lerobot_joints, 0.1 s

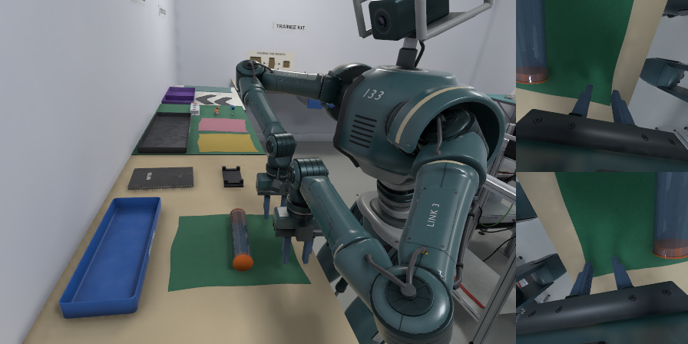R joints 96 19 -119 125 -101 65 17, 286 -50 23, 0 -1 -100, 100 0 0, 34. L joints 49 49 -71 138 -117 100 172, 274 155 38, 0 -1 -100, -100 2 0, 34. Torso joints 414. Base. Camera 452 694 493, -13 -90 -41, -99 12 6
{"right_j1.pos": 96.4, "right_j2.pos": 18.6, "right_j3.pos": -119.0, "right_j4.pos": 125.2, "right_j5.pos": -100.9, "right_j6.pos": 65.0, "right_j7.pos": 17.4, "right_grip.pos": 31, "left_j1.pos": 49.0, "left_j2.pos": 48.6, "left_j3.pos": -70.9, "left_j4.pos": 138.5, "left_j5.pos": -117.0, "left_j6.pos": 99.8, "left_j7.pos": 171.8, "left_grip.pos": 31, "t1.pos": 414.5, "forward.pos": 0.0, "left.pos": 0.0, "turn_left.pos": 0.0}

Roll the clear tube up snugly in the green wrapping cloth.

{"right_j1.pos": 96.4, "right_j2.pos": 18.6, "right_j3.pos": -119.0, "right_j4.pos": 125.2, "right_j5.pos": -100.9, "right_j6.pos": 65.0, "right_j7.pos": 17.5, "right_grip.pos": 31, "left_j1.pos": 48.0, "left_j2.pos": 48.8, "left_j3.pos": -71.6, "left_j4.pos": 137.9, "left_j5.pos": -118.5, "left_j6.pos": 98.8, "left_j7.pos": 171.1, "left_grip.pos": 31, "t1.pos": 414.4, "forward.pos": 0.0, "left.pos": 0.0, "turn_left.pos": 0.0}
